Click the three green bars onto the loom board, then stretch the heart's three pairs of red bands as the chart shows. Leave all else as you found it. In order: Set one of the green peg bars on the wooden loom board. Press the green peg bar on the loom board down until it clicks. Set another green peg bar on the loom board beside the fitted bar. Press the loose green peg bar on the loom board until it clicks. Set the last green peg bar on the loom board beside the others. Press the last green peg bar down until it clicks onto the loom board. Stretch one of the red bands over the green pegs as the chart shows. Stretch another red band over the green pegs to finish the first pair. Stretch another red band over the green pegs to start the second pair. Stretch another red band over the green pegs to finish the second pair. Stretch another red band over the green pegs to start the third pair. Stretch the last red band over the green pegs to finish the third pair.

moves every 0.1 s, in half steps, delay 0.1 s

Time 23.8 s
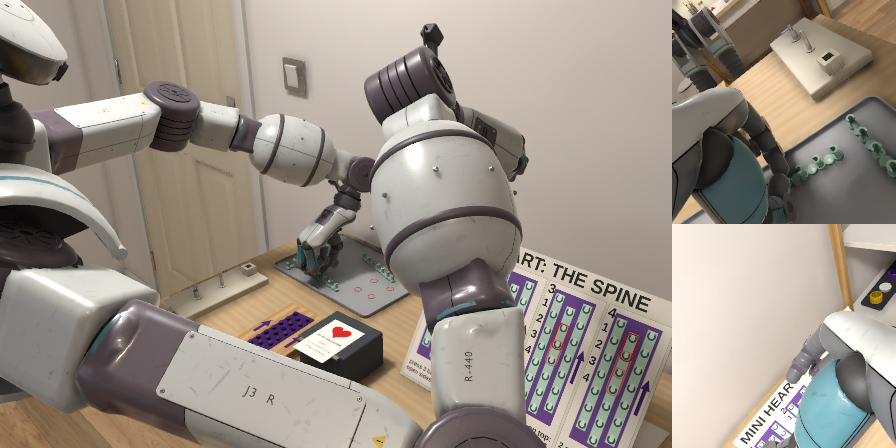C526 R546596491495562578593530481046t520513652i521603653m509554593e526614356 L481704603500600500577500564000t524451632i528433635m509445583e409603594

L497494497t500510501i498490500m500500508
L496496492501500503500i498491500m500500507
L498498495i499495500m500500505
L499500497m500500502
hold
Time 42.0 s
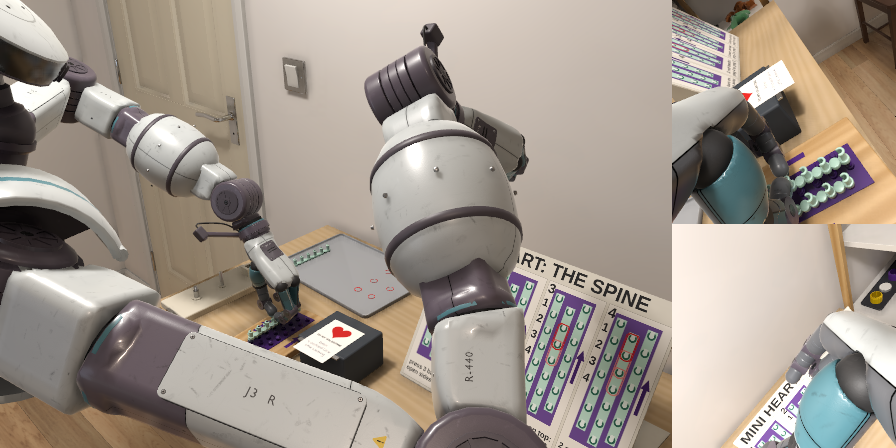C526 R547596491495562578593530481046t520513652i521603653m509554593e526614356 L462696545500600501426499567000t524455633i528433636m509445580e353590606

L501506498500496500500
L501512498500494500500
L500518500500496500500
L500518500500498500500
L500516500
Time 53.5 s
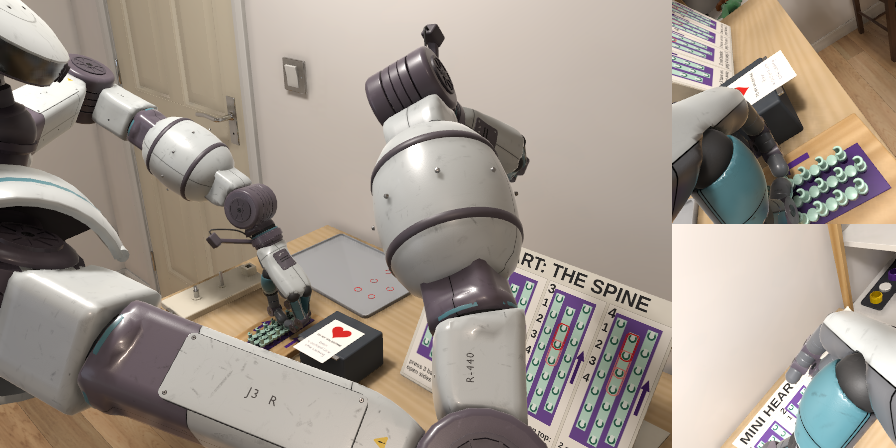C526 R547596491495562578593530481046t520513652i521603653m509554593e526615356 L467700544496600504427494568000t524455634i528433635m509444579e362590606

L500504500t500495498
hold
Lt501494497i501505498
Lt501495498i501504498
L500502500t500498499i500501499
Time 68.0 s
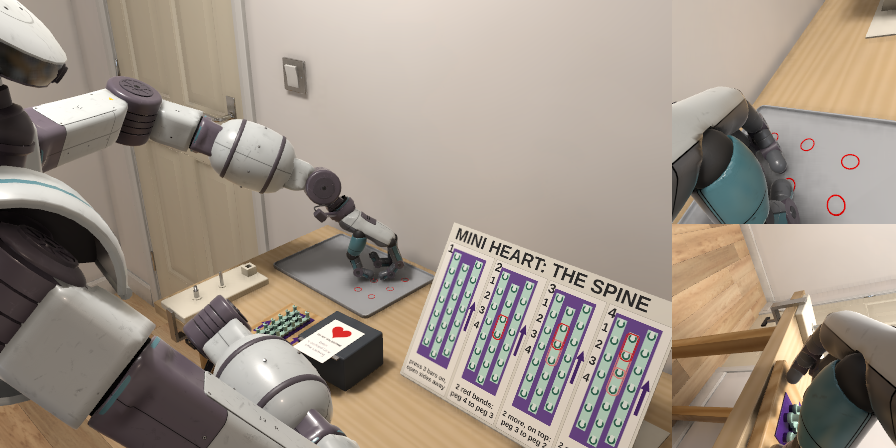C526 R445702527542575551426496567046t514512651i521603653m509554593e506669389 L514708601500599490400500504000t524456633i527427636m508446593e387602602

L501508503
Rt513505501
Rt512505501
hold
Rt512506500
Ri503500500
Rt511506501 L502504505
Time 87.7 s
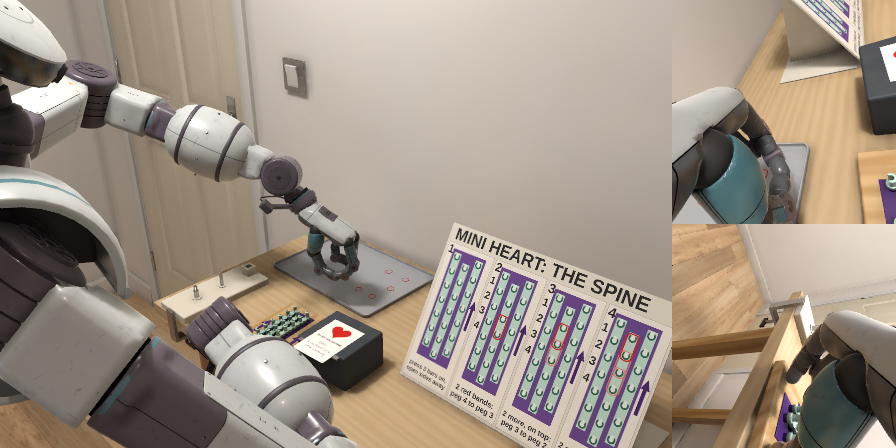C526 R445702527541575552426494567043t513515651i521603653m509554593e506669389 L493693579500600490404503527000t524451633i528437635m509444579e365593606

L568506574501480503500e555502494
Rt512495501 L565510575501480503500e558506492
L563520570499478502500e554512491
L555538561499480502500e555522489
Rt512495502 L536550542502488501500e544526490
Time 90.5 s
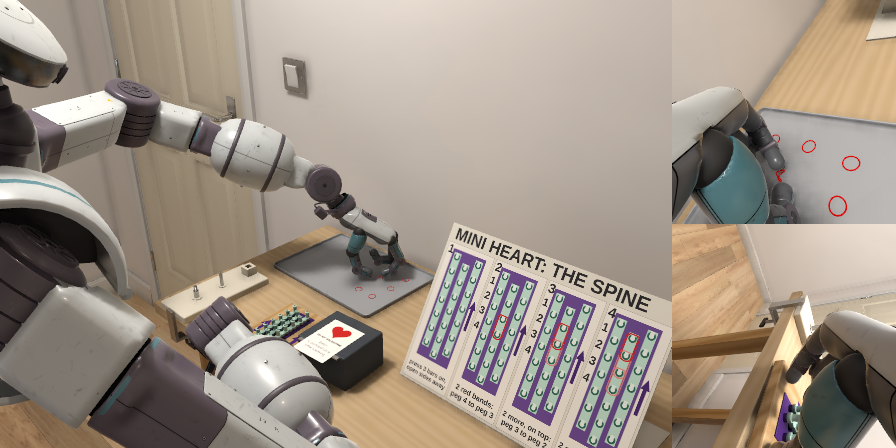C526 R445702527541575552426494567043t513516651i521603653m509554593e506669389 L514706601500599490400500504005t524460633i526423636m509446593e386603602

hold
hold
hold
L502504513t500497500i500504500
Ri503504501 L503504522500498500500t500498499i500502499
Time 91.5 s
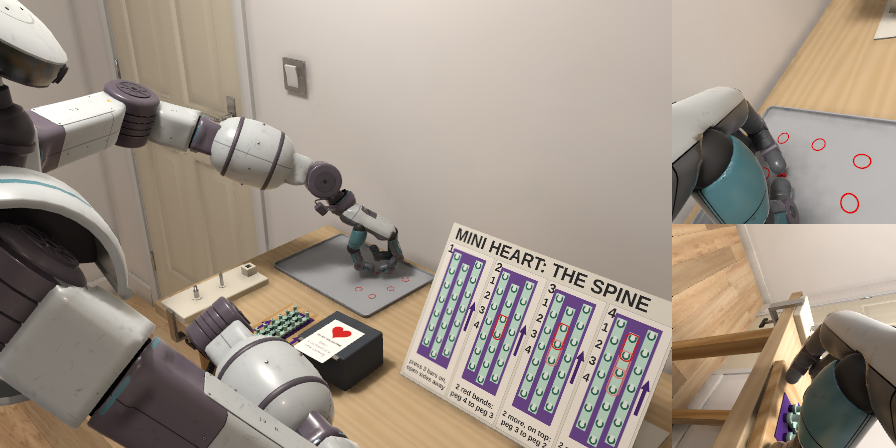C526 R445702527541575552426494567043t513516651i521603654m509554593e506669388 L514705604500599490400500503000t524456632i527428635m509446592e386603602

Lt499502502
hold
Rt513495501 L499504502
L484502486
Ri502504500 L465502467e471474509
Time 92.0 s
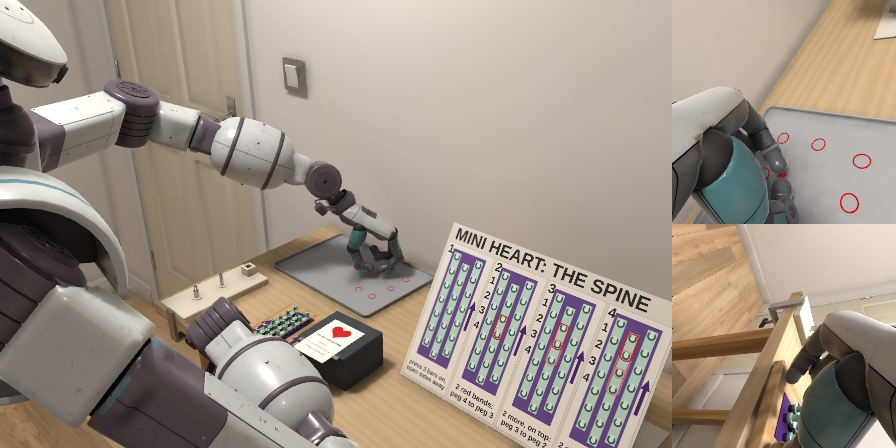C526 R445702527541575552426494567043t513516651i521603654m509554593e506669388 L514705604500599490400500503000t524456633i527428636m509446593e386603602

L460502463e470470509
L465502467e477478507
L479504480497500501500
Ri503504500
hold
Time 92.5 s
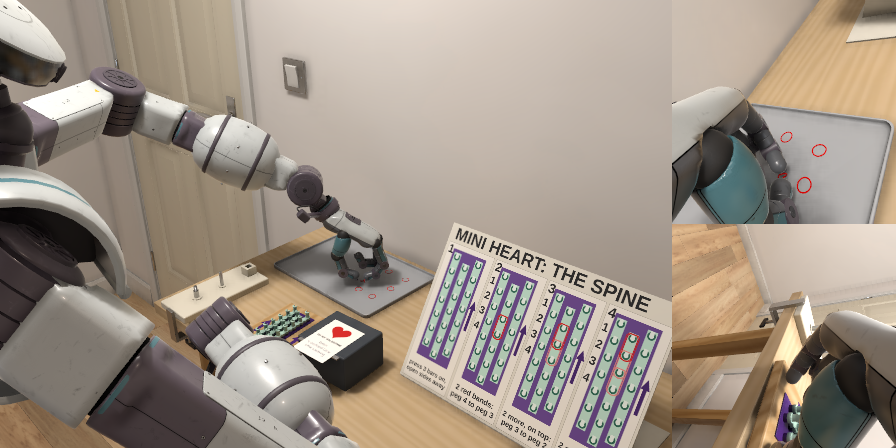C526 R445702527541575552426494567043t513515651i521603653m509554593e506668389 L505705595500599490400501503000t524456633i527427636m509446593e379597604

Rt514495502
L501504503
hold
Ri503503501 L503504503
L516504514
L529506525
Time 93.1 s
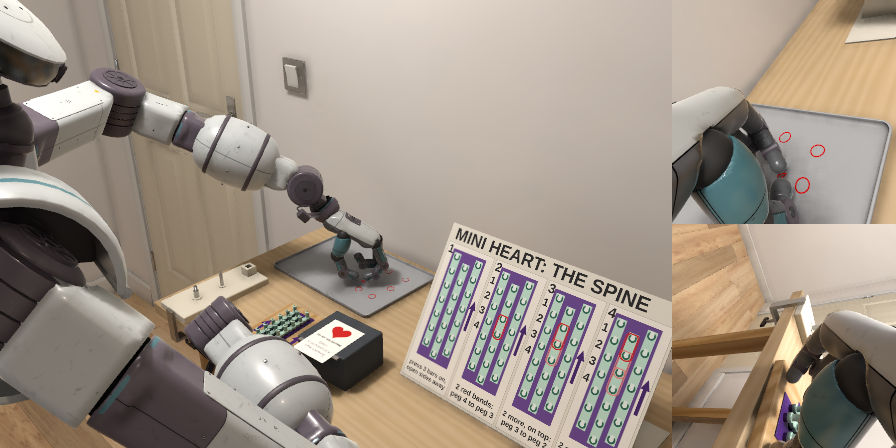C526 R445702527541575552426495567043t513516651i521604653m509554593e506668389 L505705595500599489400500503000t524456633i527427636m509446593e379598604

L535508529
L533506526t500501500i499499500
Rt514494501 L519504517t500505500i499495500
Ri503503501 L508502507t500508500i499492500
Lt500511502i499490500
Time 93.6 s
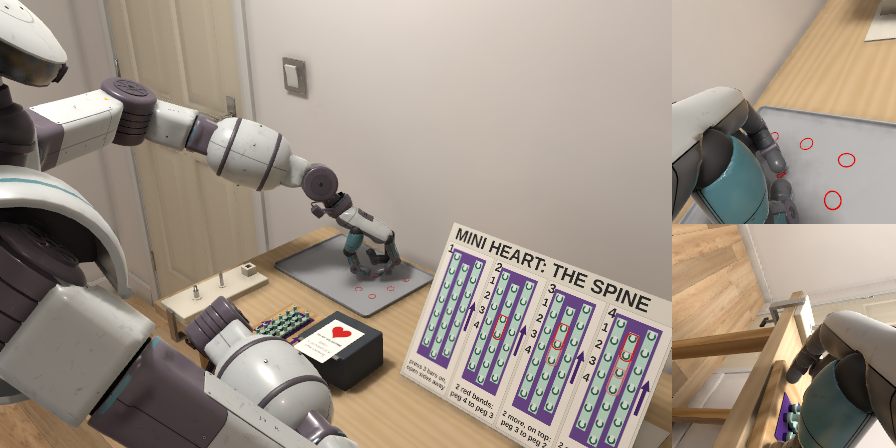C526 R445702527541575552426494567043t513516651i521603653m509554593e506668389 L512705601499599489400500503001t524457633i527426636m509446593e384602603

Lt500507501
Lt500504500
hold
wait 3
L495510502
L489518502e493498502
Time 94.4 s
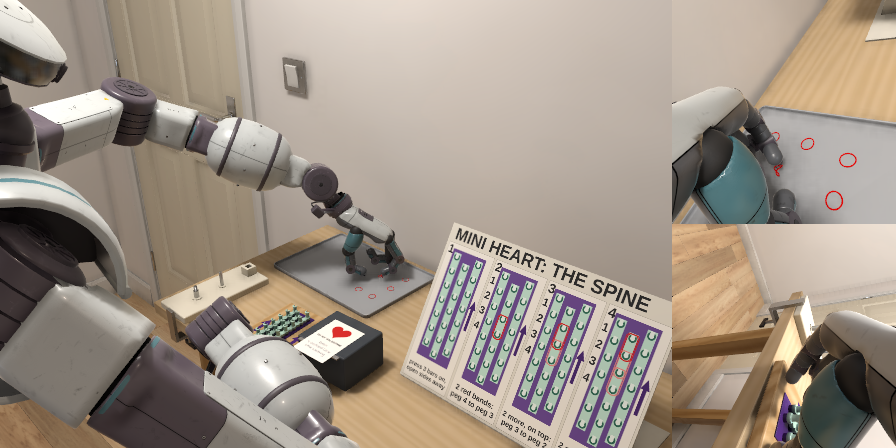C526 R445702527541575552426494567043t513515651i521603653m509554593e506668389 L512705601500599489400500503016t524467633i526416636m509446593e384602603

L489518502
L497514503502502501500
L501510503
L504508501
L508506503
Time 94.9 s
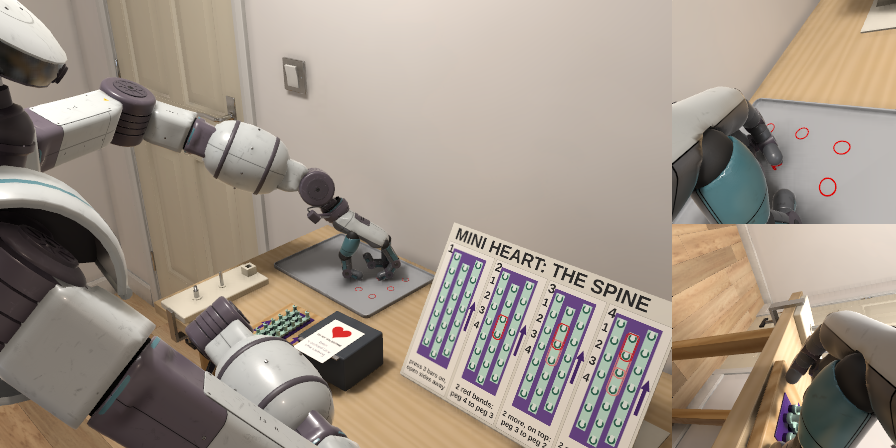C526 R445702527541575552426494567043t513515651i521603653m509554593e506668389 L510708601500600490400500504016t524467633i526416636m509446593e384603603

L512504502
Rt514495501 L514504503
Ri503504500 L514504503
L510500501
L508494503
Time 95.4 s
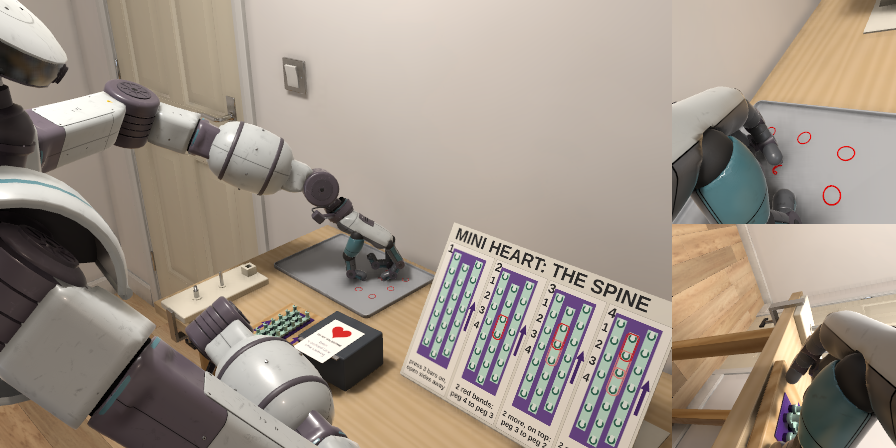C526 R445702527541575552426494567043t513515651i521603653m509554593e506668389 L513709601499599490400500504016t524467633i526416635m509446593e386604602

L506488502
L506488502
Ri503504501 L504494501
L501500503
hold
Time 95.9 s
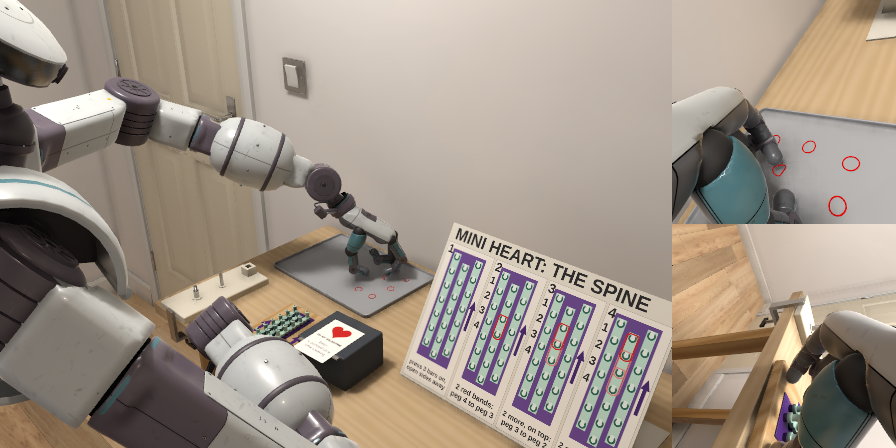C526 R445702527541575552426494567043t513515651i521603653m509554593e506669389 L514706601500600490400500504016t524467633i526416635m509446593e386602602

hold
hold
L501498503t500498500i500502500
Rt515495502 L501494503t500494500i500506500
Ri503503501 L502492501t500491500i501509500
L502494501t500491500i501505500
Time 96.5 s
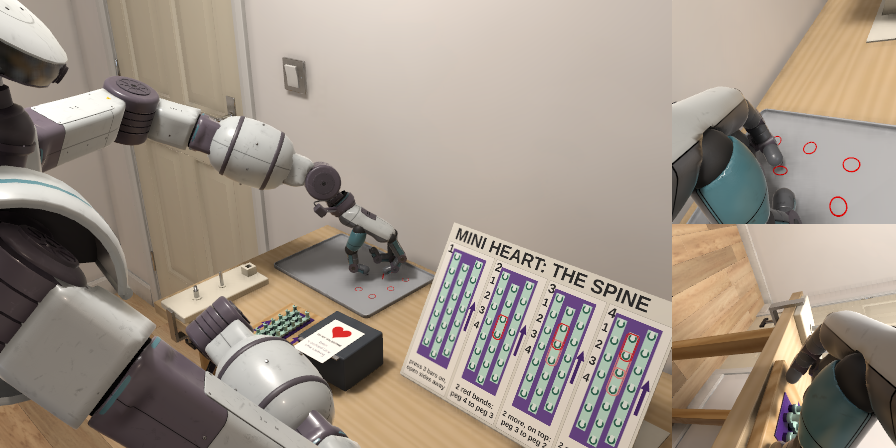C526 R445702527541575552426494567043t513516651i521603653m509554593e506668389 L514704601500600490400500504013t524465633i526418636m509446593e386602602

Li501505500
Lt500505499i500502499m500500499
Lt500505499i500503499m500500497
Lt500502500i500502500m500500501
Lt500497501i500504501m500500501
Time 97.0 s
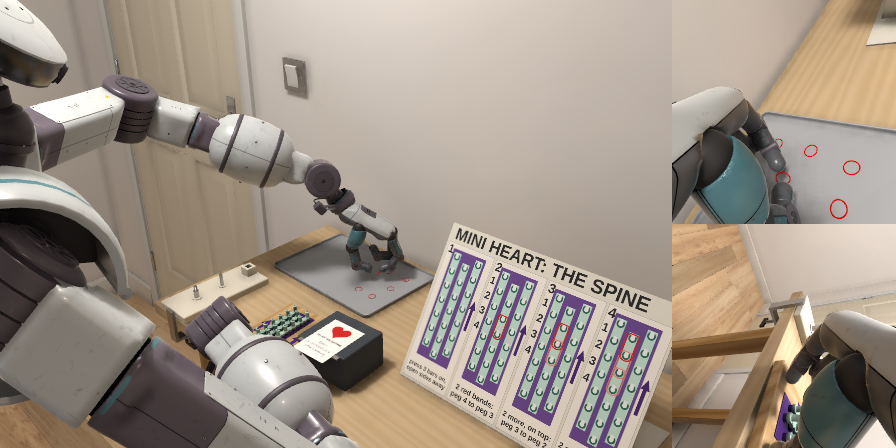C526 R445702527541575552426494567043t513516651i521603653m509554593e506668389 L514703601500600490400500504005t524461633i527426635m509446592e386601603

Ri502504501 Lt500495501i500504501
Lt500494500i501505500
Lt500495500i501506500
Lt500496499i501506499
Ri503504500 Lt500496500i500505499
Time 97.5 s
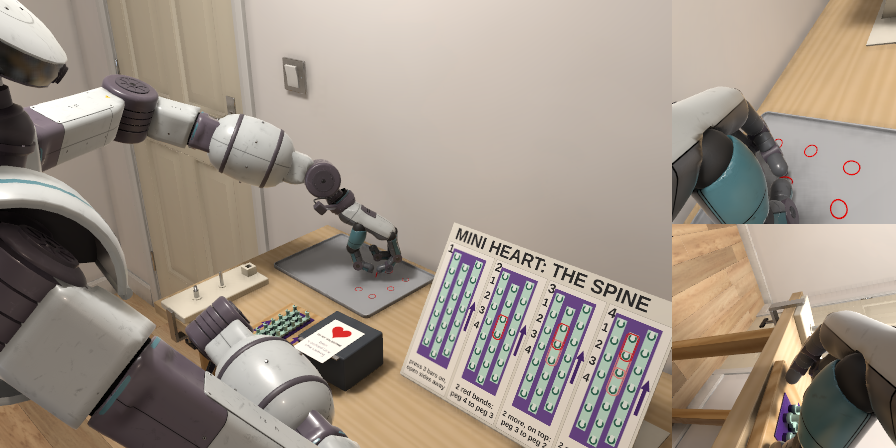C526 R445702527541575552426494567043t513516651i521603654m509554593e506668389 L514703601500600490400500504000t524455634i528432636m509446593e386601603

Rt514495501 Lt500496500i500504499
Lt500496500
Lt500495500
Lt500494499
hold
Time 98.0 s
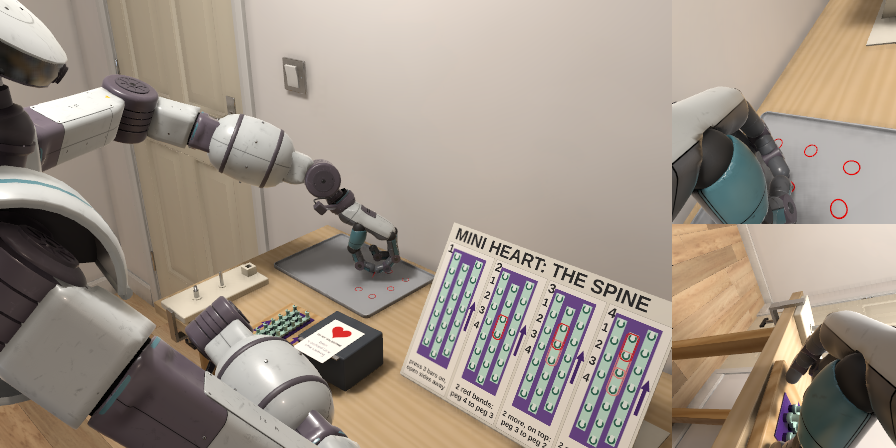C526 R445702527541575552426494567043t513516651i521603653m509554593e506668389 L514703601500600490400500504000t524452634i528436636m509446593e386601603

Rt514494501 Lt501494499
Ri503503500 Lt501497498
Li501504497m500500497
Lt501497497m500501496
Lt501496498m500500496
Lm500500496
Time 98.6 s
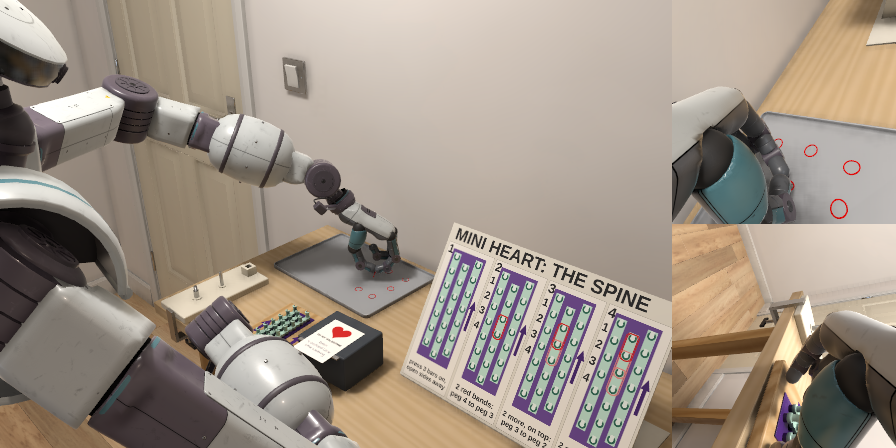C526 R445702527541575552426494567043t513515651i521603653m509554593e506669389 L514703601500600490400500504000t523451634i528435636m509446590e386601603

hold
Lm500500498
Rt513495502
Lm500500499
hold
hold
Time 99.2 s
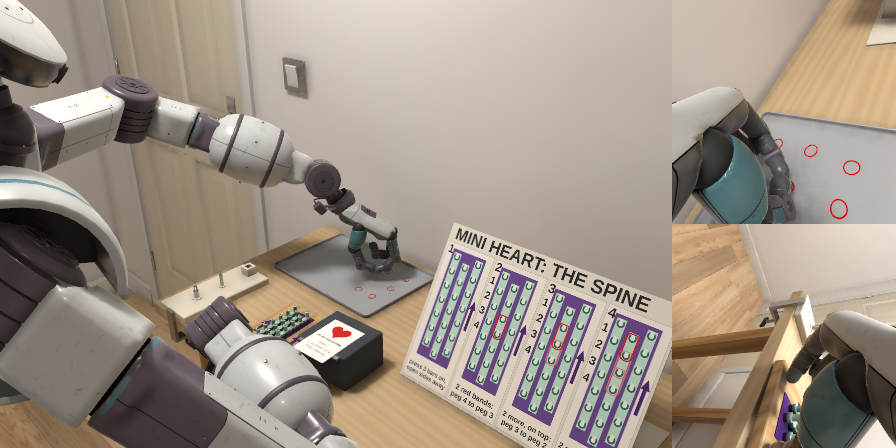C526 R445702527541575552426495567043t513516651i521604653m509554593e506669389 L514703601500600490400500504000t523451634i528435636m509446586e386601603

Rt513495501
hold
Ri502502501
Lt501497499i500501499
Lm500500501
Rt513495501i503502501 Lt501496498i501504498m500500502
Lm500500501
hold
Lm500500499
hold
Lm500500499
Li500502499
Lt501498499i500501499m500500501
L500500500t501497498i501504498m500500501
L486478485498506499500i501505498m499500500e485480506
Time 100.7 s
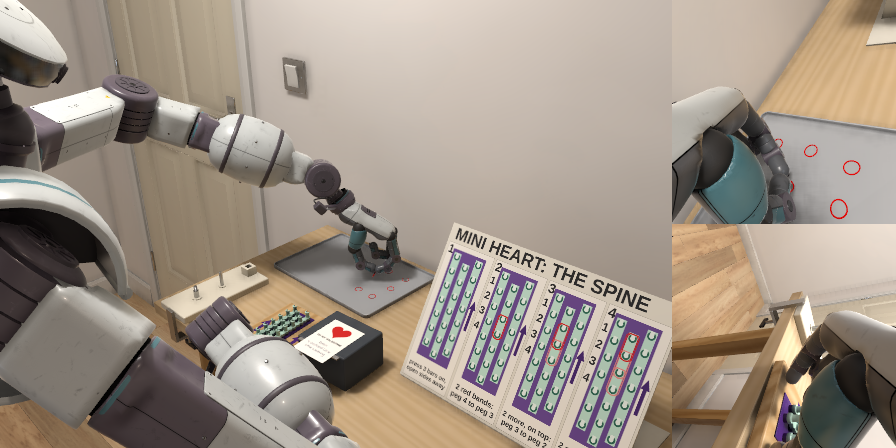C526 R445702527541575552426494567043t513515651i521603653m509554593e506668389 L514703601500600490400500504000t524450634i528434636m509446586e386601603

L467456466500514500500m500500499e463468510
L449456444500518500500t501496499i500504498e445470513
L436472429501520498500e437480512
Rt513496502 L429488423501522498500e435486509
L428498420499522497500e439492506
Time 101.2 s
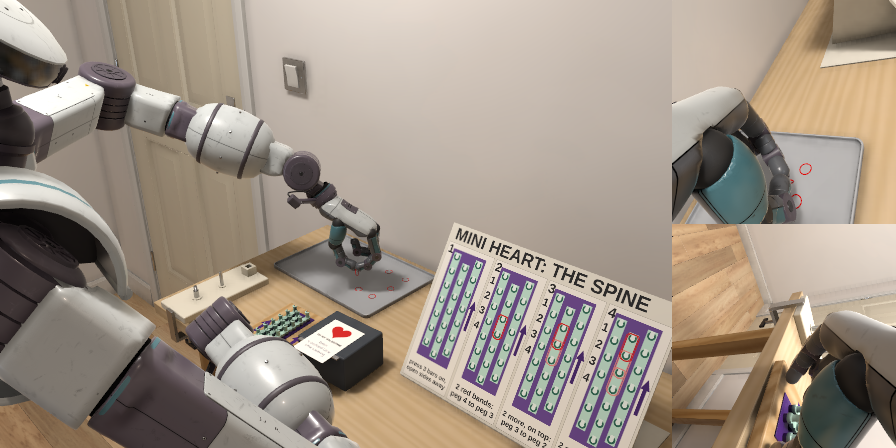C526 R445702527541575552426494567043t513515651i521603653m509554593e506669389 L501694588500600492402501518000t524451634i528435636m509446586e374594605

L428504420499520497500e439496504
L428504420499520497500e446498503
L429504418498522499500e449498501
Rt512496501 L429504418500522500500e451500500
L427502422501520498500e452502498
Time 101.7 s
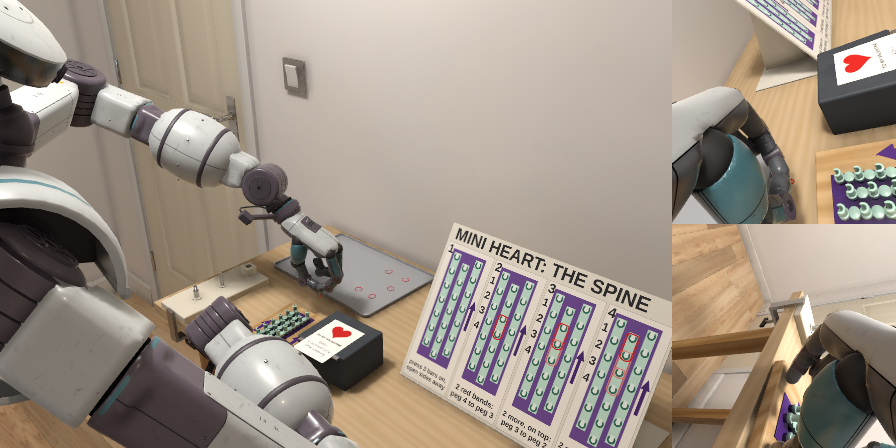C526 R445702527541575552426494567043t513516652i521603653m509554593e506669389 L481694566501600493407504537000t524450634i528435636m509446586e359592606

L432504426499518497500e456502498
L446502441498516499500
L464502458497512501500
L483504477
L496504494499502502500
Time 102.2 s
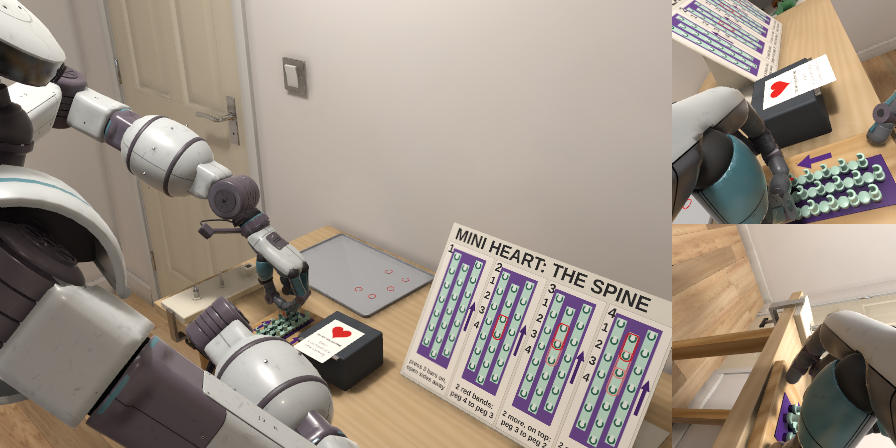C526 R445702527541575552426494567043t513516651i521603653m509554593e506668389 L466694549502600493413505549000t524450634i528435636m509446586e348593606

Rt512495501i503502500
hold
hold
hold
hold
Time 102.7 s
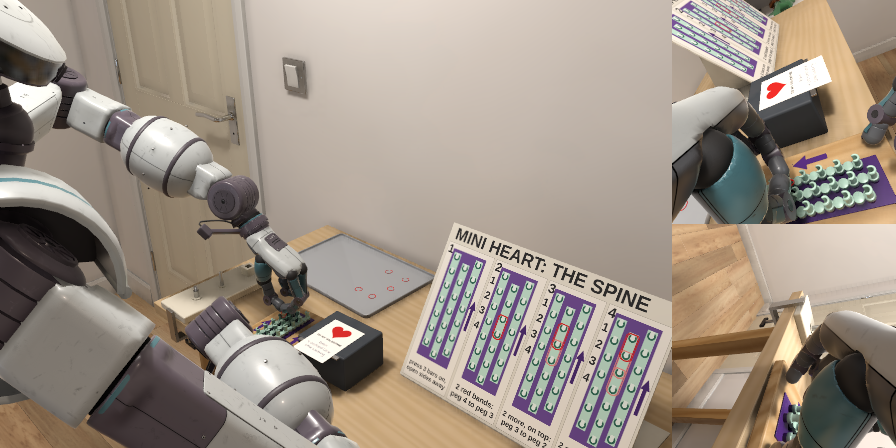C526 R445702527541575552426494567043t513515651i521603653m509554593e506668389 L465694549501600493413505550000t524450634i528435636m509446586e348593606

hold
Rt512496501
L504504499
L511508493
L513514492
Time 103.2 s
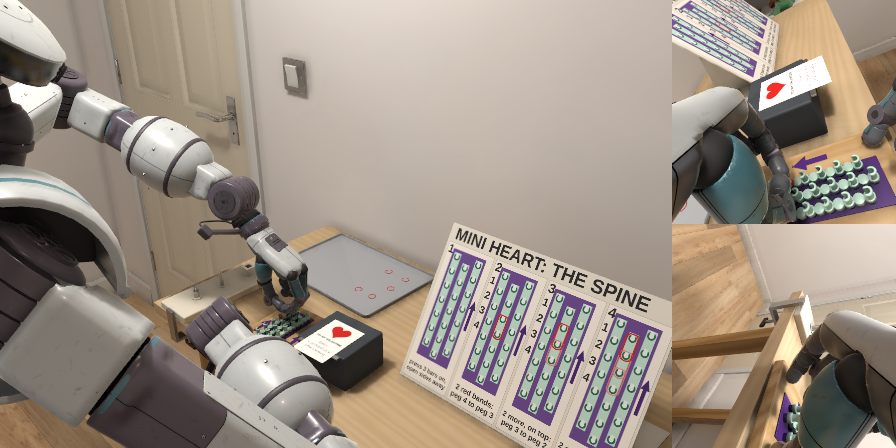C526 R445702527541575552426494567043t513515651i521603653m509554593e506668389 L466694549501600493413505550000t524450634i528435636m509446586e348593606

Ri503502501 L510522497
L504526501
Rt512496502 L501522504
L496514507
L490508511
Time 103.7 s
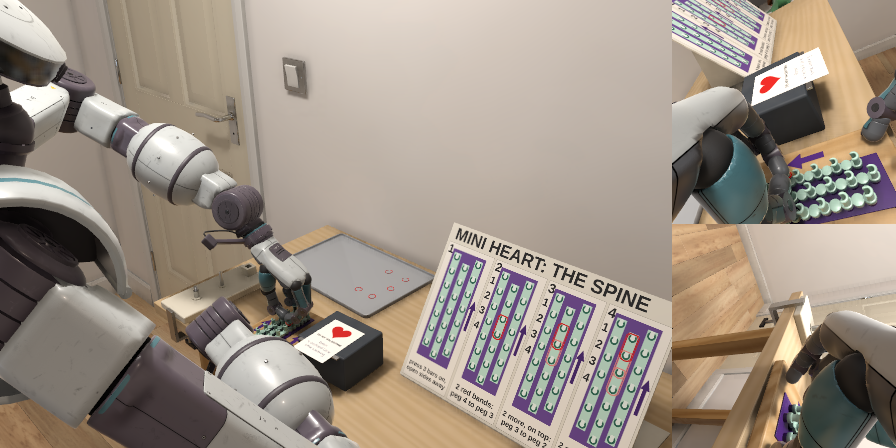C526 R445702527541575552426494567043t513515651i521603653m509554593e506668389 L467699548501600493413505550000t524450634i528435636m509446586e352595606

L486504516
Ri503501501 L485504518e479498499
L486504516e481494500
L488506517e484498499
Rt513496501 L488506517e482500498
